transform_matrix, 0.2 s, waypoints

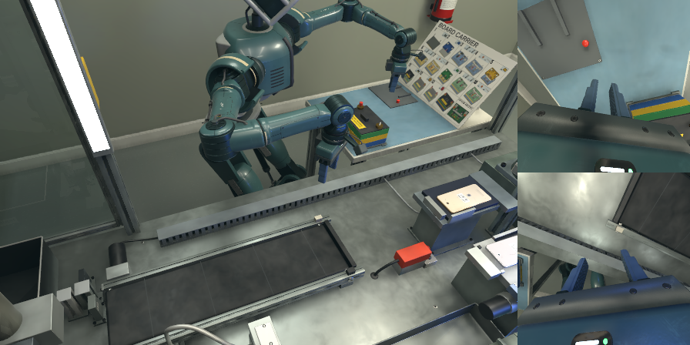R 401 -323 160, 0 -1 -100, -14 -99 1, 60. L 472 352 83, 0 -1 -100, 27 -96 1, 22. Base. Camera 555 -1099 894, -31 65 -69, 90 43 -1
right matrix: 0.990 -0.140 -0.002 0.401 -0.140 -0.990 -0.006 -0.323 -0.002 0.006 -1.000 0.160; gripper: 0.060
left matrix: 0.964 0.267 0.001 0.472 0.267 -0.964 -0.007 0.352 -0.001 0.007 -1.000 0.083; gripper: 0.022
base: 0.000 0.000 0.000

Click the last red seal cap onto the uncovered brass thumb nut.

right matrix: 0.990 -0.138 -0.002 0.401 -0.138 -0.990 -0.004 -0.323 -0.001 0.005 -1.000 0.160
left matrix: 0.964 0.267 0.008 0.510 0.267 -0.964 -0.011 0.414 0.005 0.013 -1.000 0.033
base: -0.001 0.000 0.000
